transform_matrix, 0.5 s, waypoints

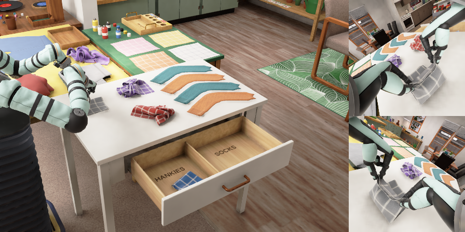R 467 -37 954, -9 30 -95, 98 22 -3, 0, tips 11 33 105, 14 42 105, 5 38 53. L 465 57 955, -9 -30 -95, -98 21 3, 0, tips 11 -32 105, 14 -43 105, 6 -38 53. Base. Camera -32 -1542 1853, 46 70 -55, 84 -54 2
right matrix: -0.200 0.975 -0.092 0.467 0.930 0.219 0.295 -0.037 0.308 -0.027 -0.951 0.954; gripper: 0.000; thumb: 0.011 0.033 0.105; index: 0.014 0.042 0.105; middle: 0.005 0.038 0.053
left matrix: -0.194 -0.977 -0.092 0.465 -0.930 0.213 -0.300 0.057 0.312 0.027 -0.950 0.955; gripper: 0.000; thumb: 0.011 -0.032 0.105; index: 0.014 -0.043 0.105; middle: 0.006 -0.038 0.053
base: 0.000 0.000 0.000

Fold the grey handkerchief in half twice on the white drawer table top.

right matrix: -0.068 0.949 -0.307 0.500 0.948 0.158 0.276 -0.037 0.310 -0.272 -0.911 0.933; thumb: 0.014 0.053 0.097; index: 0.018 0.023 0.096
left matrix: -0.063 -0.952 -0.299 0.498 -0.946 0.152 -0.286 0.057 0.317 0.265 -0.910 0.933; thumb: 0.014 -0.050 0.097; index: 0.017 -0.026 0.098
